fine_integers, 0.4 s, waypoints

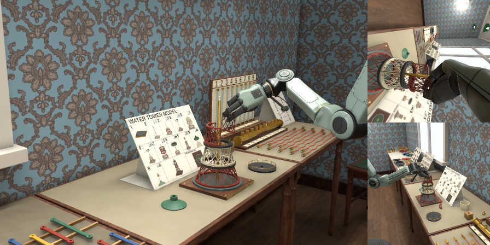R 683 -81 1032, 79 7 -61, -2 100 9, 0, tips 20 47 149, 31 64 150, 7 65 149, -14 51 67. Base. Camera -58 1256 1348, 57 -79 -22, -81 -59 1
68264,-8117,103249,296,22344,1137,0,1978,4689,14861,3065,6373,14957,732,6538,14914,-1351,5144,6736,0,0,0

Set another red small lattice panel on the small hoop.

69360,-7756,101653,-439,22334,1612,0,2260,6581,14161,2952,5837,14763,709,5697,14476,-1349,5148,6729,-5,0,0
